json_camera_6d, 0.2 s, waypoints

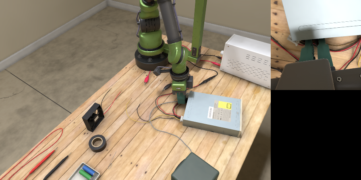R 187 37 875, 21 71 67, -25 70 -66, 12. Camera 1444, -11 -70 -71
{"arm": {"position": [0.187, 0.037, 0.875], "rotation": [0.945, 0.034, -0.324, -0.252, 0.704, -0.664], "gripper": 0.012}}

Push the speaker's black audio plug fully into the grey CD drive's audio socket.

{"arm": {"position": [0.189, 0.038, 0.875], "rotation": [0.945, 0.032, -0.326, -0.253, 0.703, -0.665], "gripper": 0.000}}
